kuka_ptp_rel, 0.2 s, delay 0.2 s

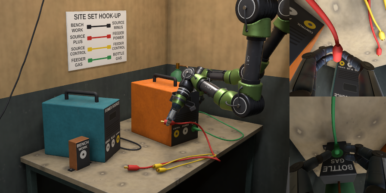R joints 8 24 62 -38 -72 -87, 652 -356 87, 21 3 -98, -2 100 3, 27, tips 0 -23 130, 12 22 130, -12 22 130. L joints -17 -4 110 -41 -108 -54, 486 193 164, 42 5 -91, -36 92 -12, 17, tips 0 17 144, 12 -17 147, -12 -17 145. Torso joints 754. Base. Camera -479 1659 712, 59 -77 -24, -80 -60 0

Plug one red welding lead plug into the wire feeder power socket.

R: GRIP(27.4)
L: PTP_REL {A1 -3.90, A2 -1.12, A3 -0.52, A4 1.95, A5 2.07, A6 -0.49}
L: GRIP(1.7)
L: SET_thumb({thumb_x 0.0, thumb_y -4.5, thumb_z -3.5})
L: SET_index({index_x 0.0, index_y 3.7, index_z -2.1})
L: SET_middle({middle_x 0.0, middle_y 4.5, middle_z -2.1})
